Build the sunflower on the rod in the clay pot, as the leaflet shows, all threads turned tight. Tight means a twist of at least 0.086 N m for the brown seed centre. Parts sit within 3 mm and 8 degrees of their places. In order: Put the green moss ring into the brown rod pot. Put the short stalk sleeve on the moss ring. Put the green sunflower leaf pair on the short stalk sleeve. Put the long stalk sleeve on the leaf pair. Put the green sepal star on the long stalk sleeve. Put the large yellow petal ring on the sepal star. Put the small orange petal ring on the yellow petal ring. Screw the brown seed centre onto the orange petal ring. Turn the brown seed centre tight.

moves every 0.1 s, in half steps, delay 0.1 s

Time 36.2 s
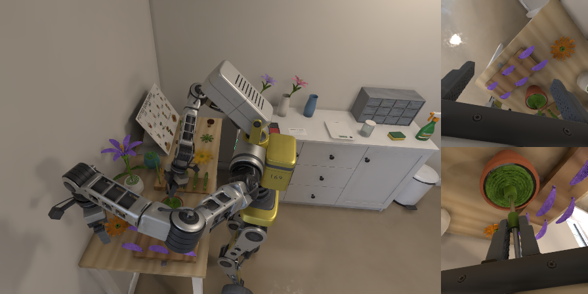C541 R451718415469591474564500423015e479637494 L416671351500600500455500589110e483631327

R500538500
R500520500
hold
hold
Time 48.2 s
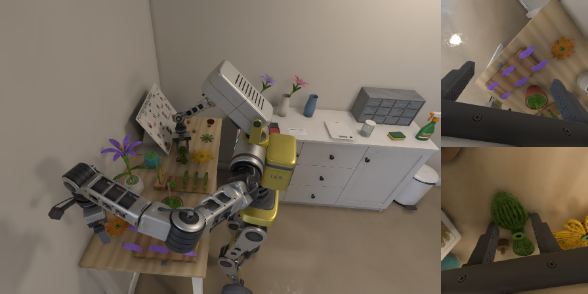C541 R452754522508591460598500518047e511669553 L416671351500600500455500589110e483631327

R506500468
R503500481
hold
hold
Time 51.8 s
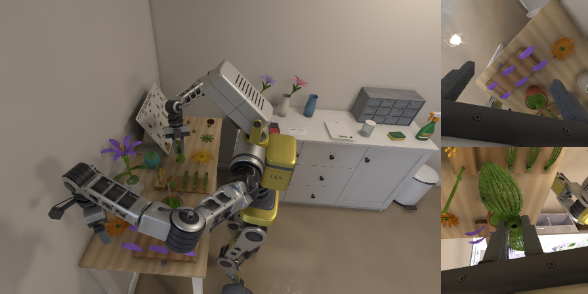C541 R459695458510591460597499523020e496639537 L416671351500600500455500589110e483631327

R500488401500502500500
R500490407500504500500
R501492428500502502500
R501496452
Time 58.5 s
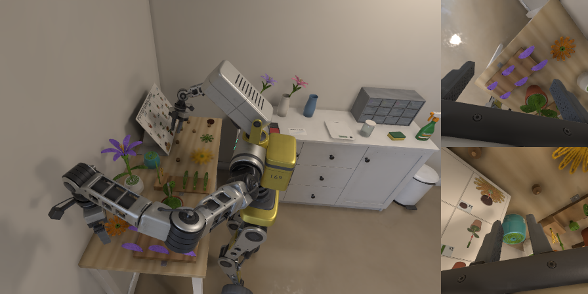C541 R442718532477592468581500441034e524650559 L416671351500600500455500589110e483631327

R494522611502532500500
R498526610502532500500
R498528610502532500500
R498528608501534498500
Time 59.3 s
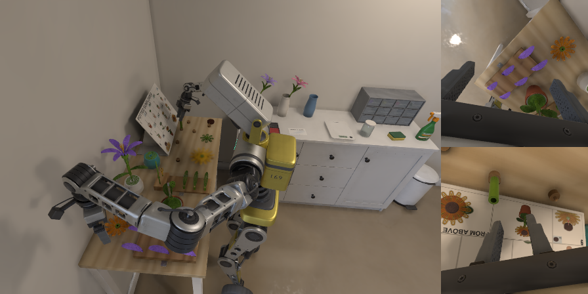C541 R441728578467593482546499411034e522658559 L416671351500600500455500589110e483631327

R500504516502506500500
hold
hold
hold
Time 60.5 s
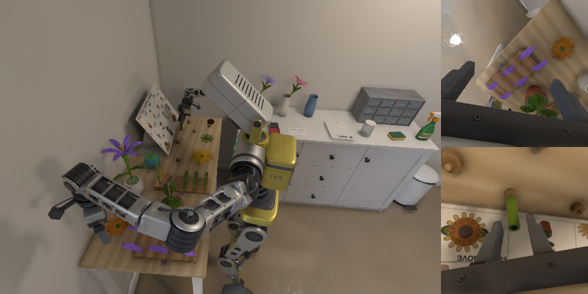C541 R441741583466593485541500409034e518665557 L416671351500600500455500589110e483631327

R498514500
hold
hold
hold
R502500500500500500479
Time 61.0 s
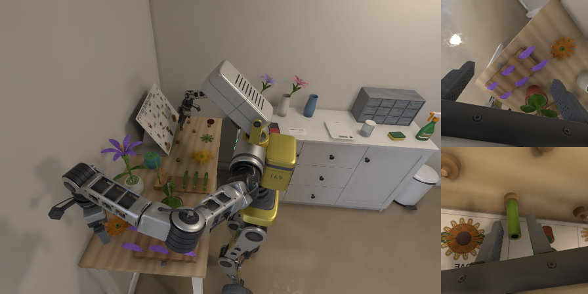C541 R440744583466593485541500409034e517667556 L416671351500600500455500589110e483631327

hold
hold
hold
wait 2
R498490500e498486499
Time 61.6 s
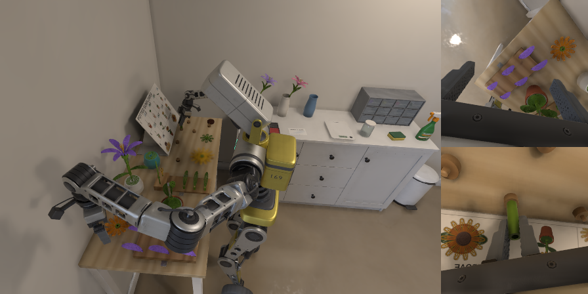C541 R441744583466593485541500409015e517667557 L416671351500600500455500589110e483631327

R498472500e505480503
R501452485500494500500e517468510
R503440460500484500500
R502438434500476500500
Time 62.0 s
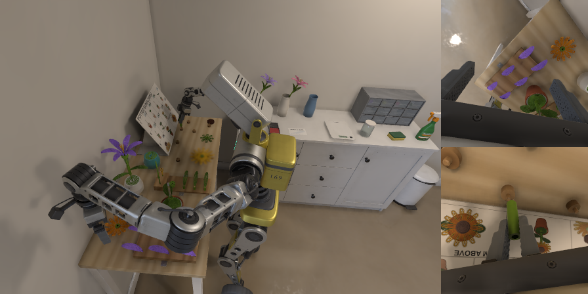C541 R441737581466593484544500410015e518663557 L416671351500600500455500589110e483631327

R503444411498472500500
R502450399498472500500
R503456396498472500500
R503460394498474500500
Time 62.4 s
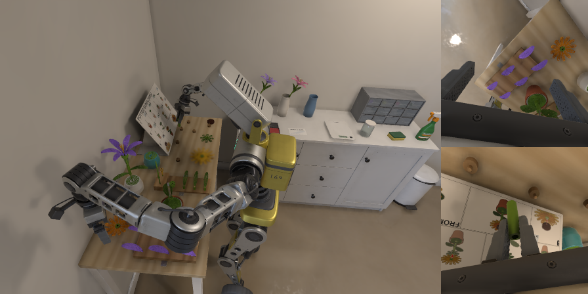C541 R441725561470592477561500421015e525655560 L416671351500600500455500589110e483631327

R502462392498474500500e501474498
R502462390498474500500
R502464390498474500500
R502466390500474500500
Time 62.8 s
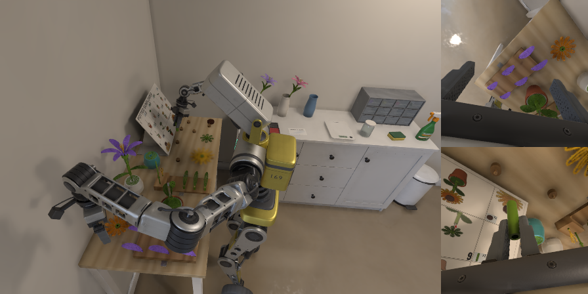C541 R442717538474592471575500434015e526650560 L416671351500600500455500589110e483631327

R502466392500474500500
R502468390500474500500e469476483
R502468390500474500500e464472478
R502470390500472500500e456472472
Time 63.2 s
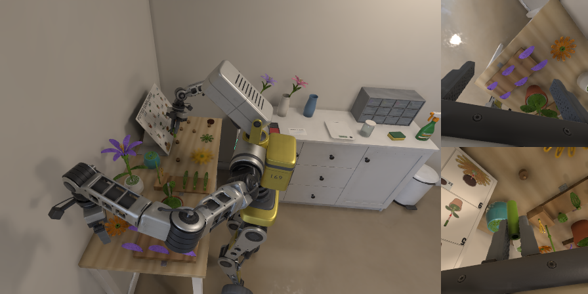C541 R442710515480592467587501450015e521646557 L416671351500600500455500589110e483631327

R502474390500472498500
R502474392501474498500
R504474392502474500500
R506474391502474500500
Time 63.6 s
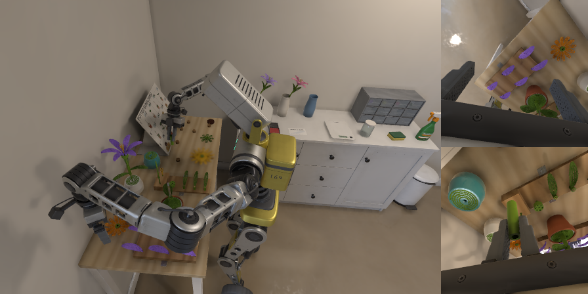C541 R443704492488593465595500468015e510640550 L416671351500600500455500589110e483631327

R508474391502474500500
R510472390500474500500e449476443
R513470392500474500500e452478440
R513470394500474500500e456480437
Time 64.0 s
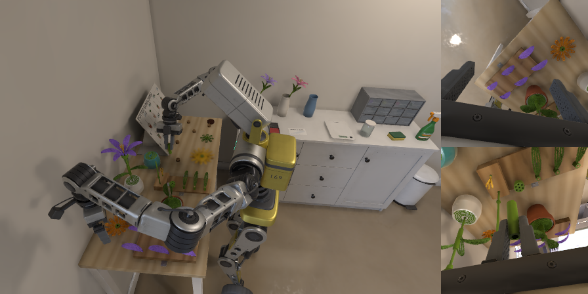C541 R445698468495593465599500487015e499636539 L416671351500600500455500589110e483631327

R513470394498476500500e459482434
R515468393498476500500
R517468393498474500500
R516468395498476500500
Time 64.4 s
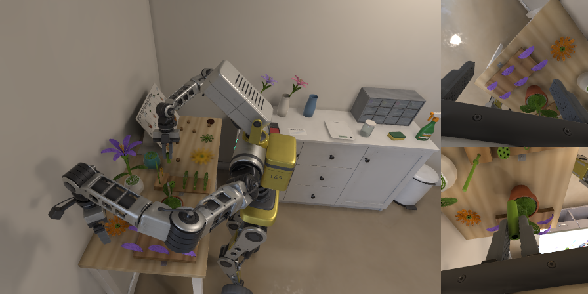C541 R448691445502593464600500506015e490631525 L416671351500600500455500589110e483631327

R515470400498476500500
R514474414498480499500
R511482436498486499500
R505490462498492500500
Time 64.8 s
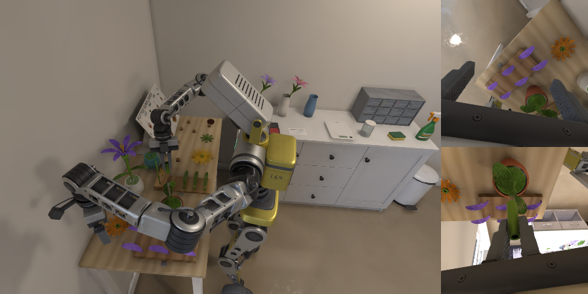C541 R451685425509593464598500522015e484631508 L416671351500600500455500589110e483631327

R501496485500496500500
hold
hold
hold
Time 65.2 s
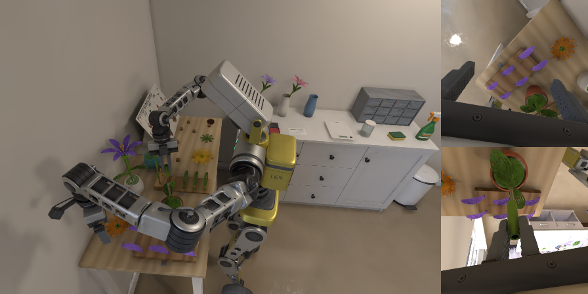C541 R451684422510593464597500525015e482631504 L416671351500600500455500589110e483631327

R504502484
R507506469
R507510461e496496468
R506512466
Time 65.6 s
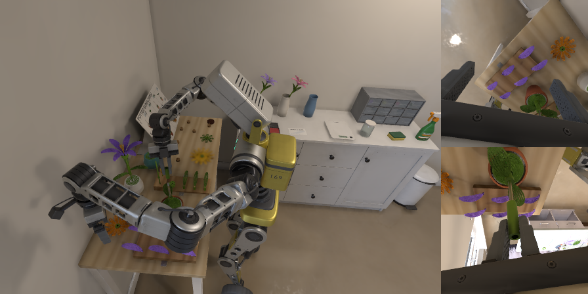C541 R452685418510593464597500525015e482631501 L416671351500600500455500589110e483631327

R503514479
R501514494
R500514500
R500516500
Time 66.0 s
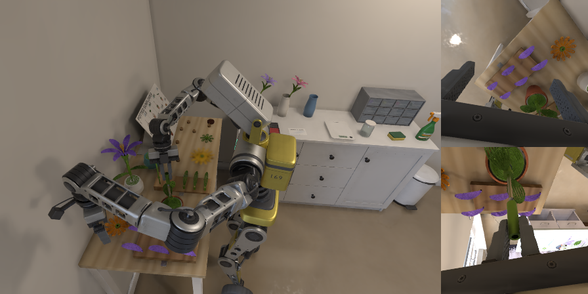C541 R453688414510593464597500525015e481631497 L416671351500600500455500589110e483631327

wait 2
R500500500
hold
R500502500
R500516500
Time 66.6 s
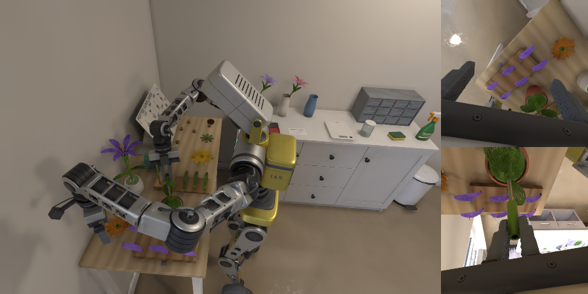C541 R453690414509593464597500525015e481632497 L416671351500600500455500589110e483631327

R500534500
R500552500
R500562500
R500564500
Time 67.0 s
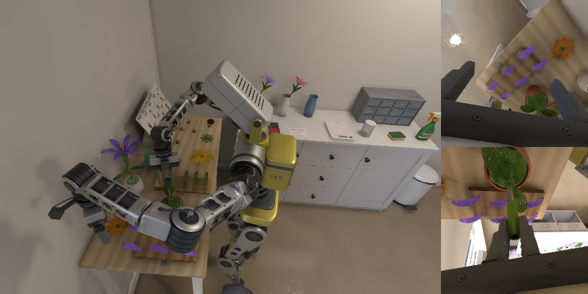C541 R453698414510593464597500525015e480635497 L416671351500600500455500589110e483631327

R500562500
R500550500
R500536500
R500518500
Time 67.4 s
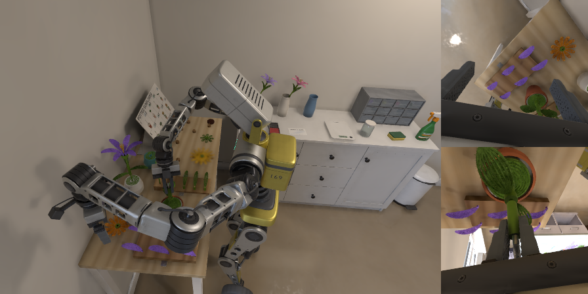C541 R453711414510593464597500525015e477642497 L416671351500600500455500589110e483631327

hold
hold
R500500500500500500540
R500500500500500500540
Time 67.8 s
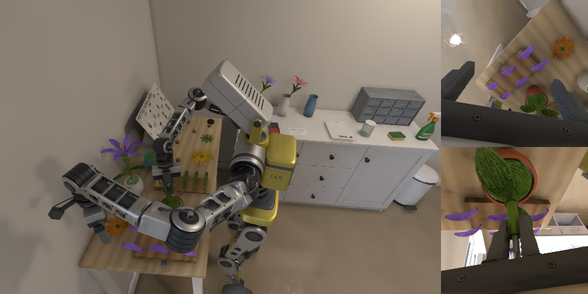C541 R453711414509593464597500525015e477643497 L416671351500600500455500589110e483631327

R500500500500500500540
R500500500500500500540
R500500500500500500540
R500500500500500500515
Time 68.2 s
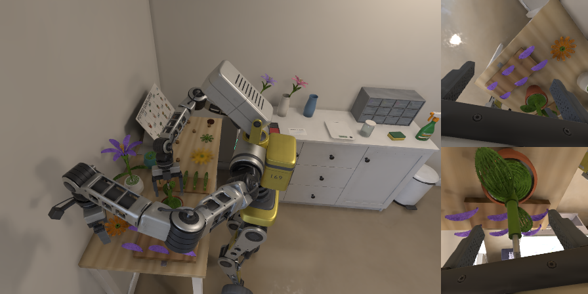C541 R453711414509593464597500525103e477643497 L416671351500600500455500589110e483631327

hold
hold
R500498502
R500488502
R501480506
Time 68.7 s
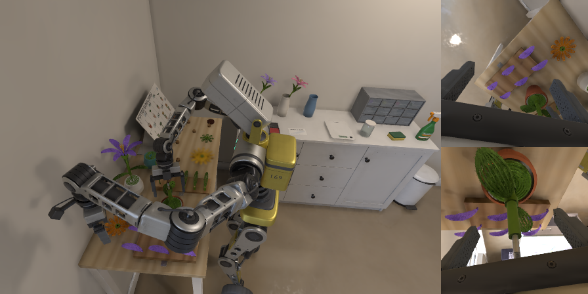C541 R453711414509593464597500525108e477643497 L416671351500600500455500589110e483631327

R505486528502496501500
R507498554505494503500e512480540
R508506584509492502500
R513508604511490502500
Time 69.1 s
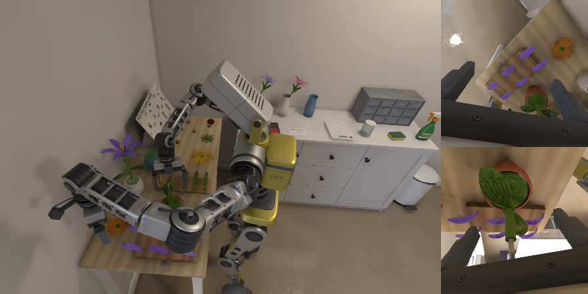C541 R454709422509594467596500527108e479640502 L416671351500600500455500589110e483631327

R515510612511490503500
R515512614509490504500
R515512612509490504500
R517512611511490502500e540492572
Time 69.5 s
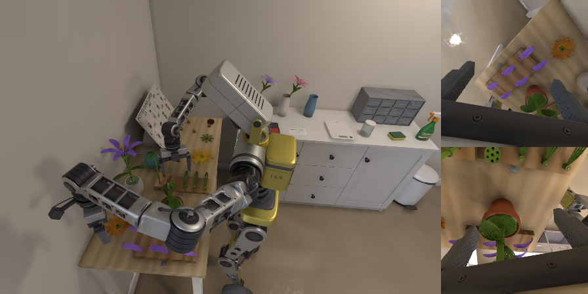C541 R457711446509596474594501535108e484638518 L416671351500600500455500589110e483631327

R519514611511490502500e546492569
R521518610509490504500e550498568
R523520610509490502500e554504569
R525520609509490502500e557508566
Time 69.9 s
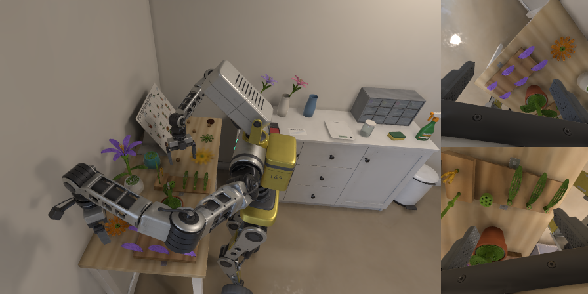C541 R461715470508598481591501541108e494637534 L416671351500600500455500589110e483631327

R526522607507490502500e563510563
R528524606507492502500
R528528606507492502500
R530530604507490502500
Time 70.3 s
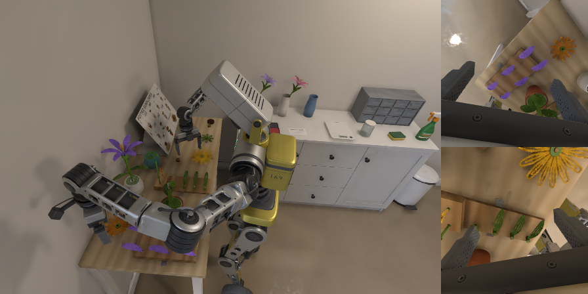C541 R467720493507599486588500548108e508639548 L416671351500600500455500589110e483631327

R530530604507490502500e576542551
R530532604507490502500
R530534604507490504500e579546536
R529536602507490504500
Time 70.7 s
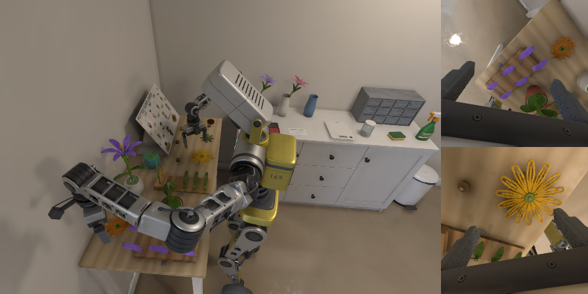C541 R473726515506599491584500554108e524647559 L416671351500600500455500589110e483631327

R529538600507490504500
R529540600507490502500e570534516
R531540602505490503500
R531540602505490505500
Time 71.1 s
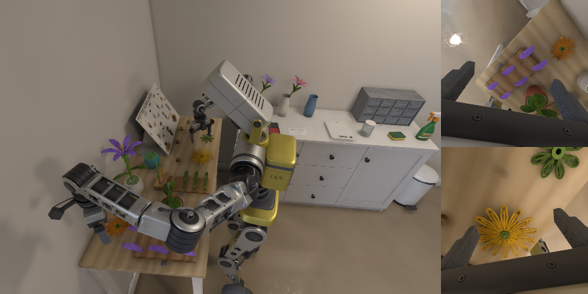C541 R480735537503600495580500560108e540655564 L416671351500600500455500589110e483631327

R530540596507490504500
R526538588507490504500
R519530569505492503500
R514520548
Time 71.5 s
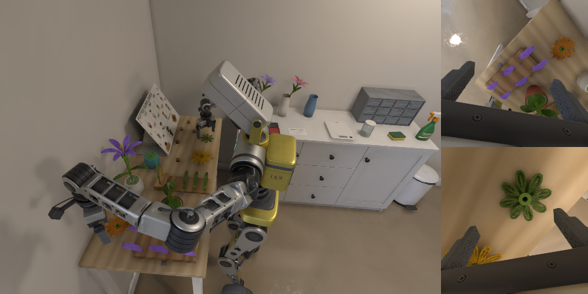C541 R486743557500600499575500566108e551660564 L416671351500600500455500589110e483631327

R508510525
R502502508
hold
R498498499500498500500
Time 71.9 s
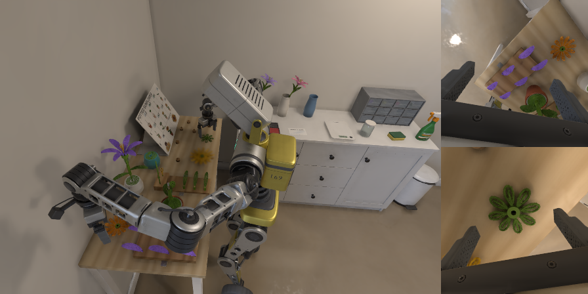C541 R488745561500600500574500567108e553661564 L416671351500600500455500589110e483631327

hold
R500500500
R500502500
R500512500
R498524500
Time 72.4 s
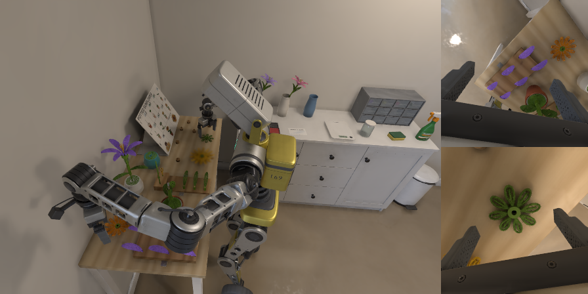C541 R487745561500600500574500567108e553661564 L416671351500600500455500589110e483631327

R498536500
R499542502500502500500
R500538502
R500526500
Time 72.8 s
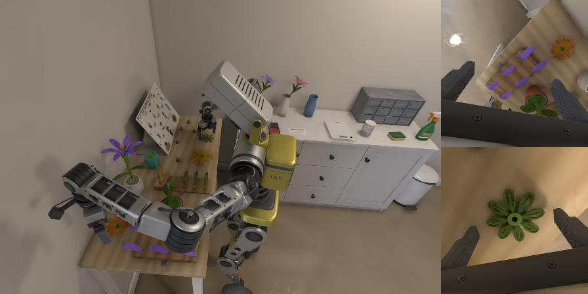C541 R487752562500600500574500567108e550661564 L416671351500600500455500589110e483631327

R498514499
R500504500
hold
hold
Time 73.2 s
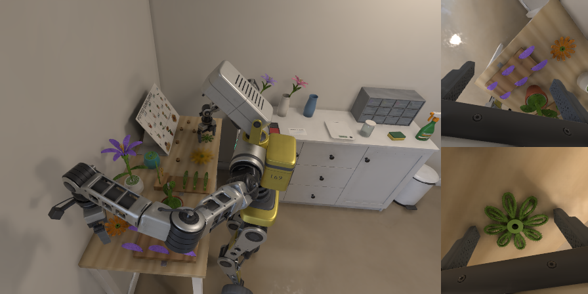C541 R487756562500600500574500567108e548662564 L416671351500600500455500589110e483631327

R498500500500500500480
hold
R500500500
hold
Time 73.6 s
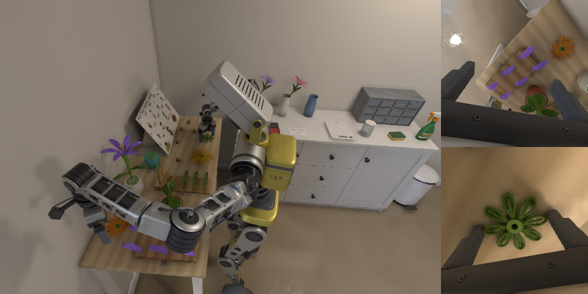C541 R487755562500600500574500567093e548662564 L416671351500600500455500589110e483631327

hold
hold
hold
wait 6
R500482500
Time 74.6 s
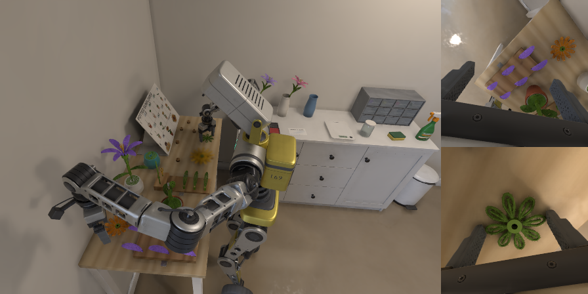C541 R487755562500600500574500567088e548662564 L416671351500600500455500589110e483631327

R499462496
R495440481
R491424463
R484422442
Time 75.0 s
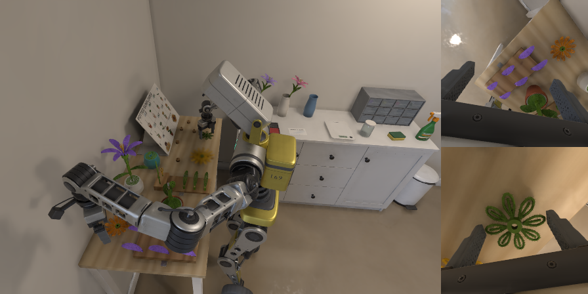C541 R486746559500600500574500567088e551661564 L416671351500600500455500589110e483631327

R480432427500502500500
R477442415
R476450409500502502500
R474458403
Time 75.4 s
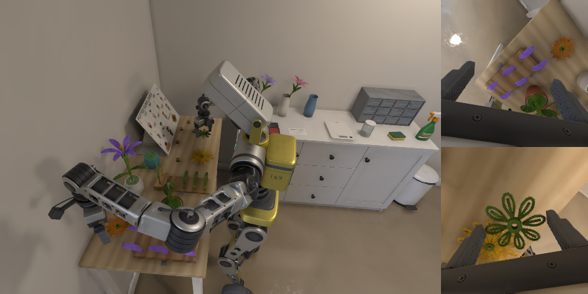C541 R482731543500600500575500566089e550659564 L416671351500600500455500589110e483631327

R474464401500502500500
R474468401
R473470399500502500500
R474470401
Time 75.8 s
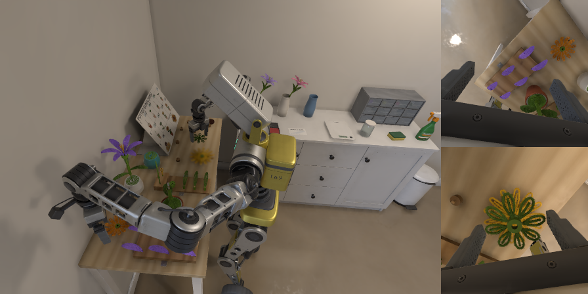C541 R476724522499600501576500565088e536656563 L416671351500600500455500589110e483631327

R474468401500502500500
R474468401e412474462
R473468399500502500500e412470454
R471468400e414470445
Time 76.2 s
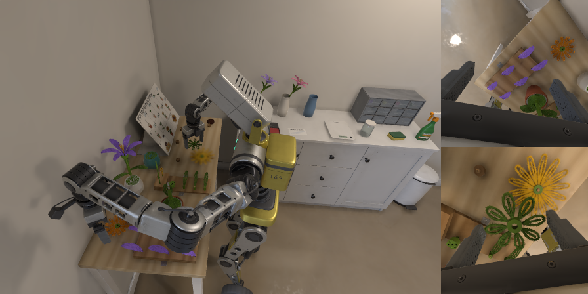C541 R471717500499600502577499564088e518651557 L416671351500600500455500589110e483631327

R470468402498502500500
R470468402
R470468402498500499500
R472468402498498499500
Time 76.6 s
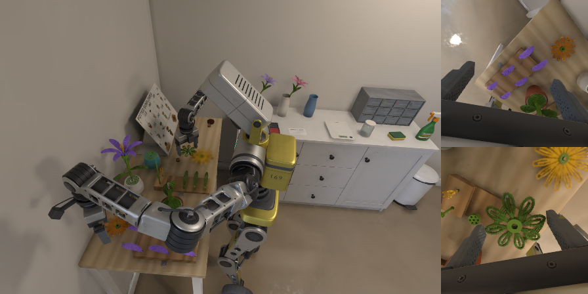C541 R464710479499600501578500563089e500646544 L416671351500600500455500589110e483631327

R472468402
R472468402498496500500e450476415
R472466402
R472466402498496500500
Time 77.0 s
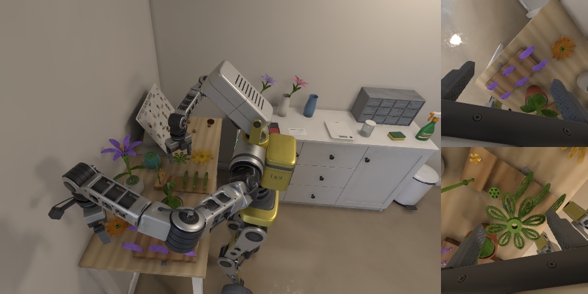C541 R458703458500600501576500565088e487642526 L416671351500600500455500589110e483631327

R472466402
R473468406500496500500
R477470413
R481478432498498500500
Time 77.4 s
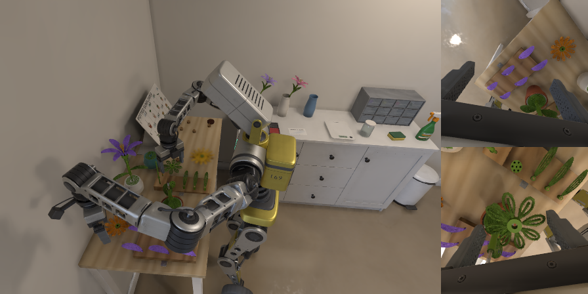C541 R452696437501600501575499567088e480639506 L416671351500600500455500589110e483631327

R487484454498498500500
R492492477
hold
hold
